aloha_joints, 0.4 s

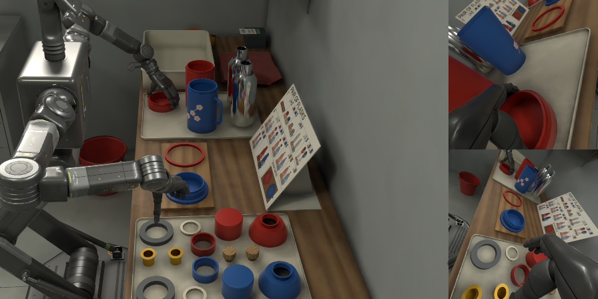R joints 55 97 -59 114 122 -60 -56, 325 -374 193, 0 0 -100, 43 90 0, 96, tips 15 -12 123, 21 106 124, 4 106 125, -13 107 122, -28 104 102. L joints 69 97 -104 92 140 -36 -82, 305 518 25, 0 0 -100, -77 64 0, 96, tips 16 22 118, 21 -115 118, 3 -115 121, -12 -114 117, -28 -109 99. Torso joints 317. Base. Camera 342 -1526 1181, 10 82 -57, 99 -9 4
[1.200, 1.690, -1.819, 1.598, 2.443, -0.627, -1.425, 1.00, 0.016, 0.022, 0.118, 0.021, -0.115, 0.118, 0.003, -0.115, 0.121, -0.012, -0.114, 0.117, -0.028, -0.109, 0.099, 0.962, 1.698, -1.028, 1.996, 2.132, -1.048, -0.986, 1.00, 0.015, -0.012, 0.123, 0.021, 0.106, 0.124, 0.004, 0.106, 0.125, -0.013, 0.107, 0.122, -0.028, 0.104, 0.102, 0.317, 0.000, 0.000, 0.000]

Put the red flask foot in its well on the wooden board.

[1.204, 1.727, -1.759, 1.635, 2.368, -0.670, -1.342, 1.00, 0.015, 0.005, 0.123, 0.020, -0.106, 0.122, 0.004, -0.104, 0.124, -0.012, -0.113, 0.117, -0.028, -0.106, 0.101, 0.962, 1.699, -1.029, 1.996, 2.133, -1.047, -0.987, 1.00, 0.015, -0.012, 0.123, 0.021, 0.106, 0.124, 0.004, 0.106, 0.125, -0.013, 0.107, 0.122, -0.028, 0.104, 0.102, 0.317, 0.000, 0.000, 0.000]
